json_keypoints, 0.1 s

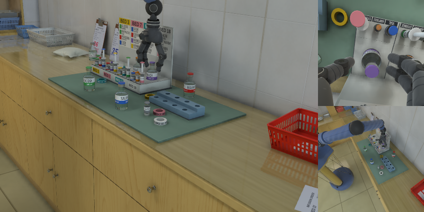R 517 -854 124, 0 2 -100, 57 82 1, 70, tips 0 -47 176, 15 46 178, -15 45 178. Base. Camera -1156 -1157 544, 93 14 -34, 17 -99 4
{"arm": {"points": [517.6, -856.3, 243.9, 491.5, -891.3, 123.4, 542.9, -817.5, 124.4], "thumb": [0.0, -47.1, 176.4], "index": [15.2, 45.6, 177.8], "middle": [-15.2, 45.1, 177.6]}, "base": [0.0, 0.0, 0.000]}

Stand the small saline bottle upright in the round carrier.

{"arm": {"points": [491.1, -849.3, 280.8, 465.3, -886.1, 160.5, 517.2, -810.7, 161.2], "thumb": [0.0, -47.8, 176.4], "index": [15.2, 46.5, 177.8], "middle": [-15.2, 45.6, 177.6]}, "base": [0.1, 0.0, 0.000]}
